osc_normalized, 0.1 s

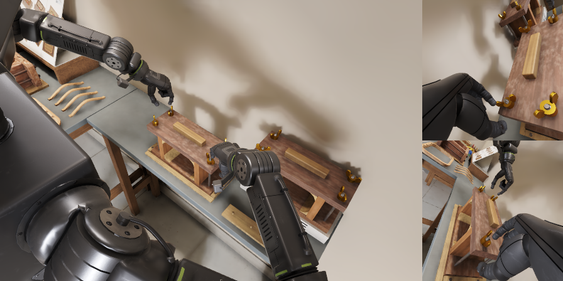R 415 -110 174, 7 20 -98, 37 90 21, 25, tips 13 18 104, 12 76 105, 5 37 62, -8 34 55, -18 32 50. L 478 190 180, 4 -4 -100, -77 64 -6, 16, tips 13 -20 104, 12 -60 105, 5 -36 63, -9 -34 56, -17 -33 50. Base. Camera 66 -385 761, 51 44 -74, 68 -73 3

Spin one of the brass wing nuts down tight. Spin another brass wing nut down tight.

[0.017, 0.037, 0.016, -0.064, 0.003, 0.152, 0.61, 0.000, 0.065, -0.006, 0.001, -0.069, -0.006, 0.000, 0.000, 0.000, 0.000, 0.000, 0.000, 0.005, 0.006, -0.007, 0.004, -0.013, 0.005, 0.007, 0.009, 0.308, 0.68, 0.000, 0.000, 0.000, 0.000, -0.007, 0.000, 0.000, 0.000, 0.000, 0.000, 0.000, 0.000, 0.000, 0.000, 0.000, 0.000, 0.000, 0.000]
